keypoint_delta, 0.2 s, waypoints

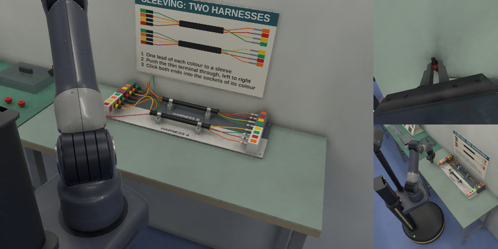R -347 664 1053, -1 100 0, 2 0 100, 15. Base. Camera 691, 3 55 83, 100 -6 0

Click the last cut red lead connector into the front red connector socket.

R526450461514501533502499503 B500500500
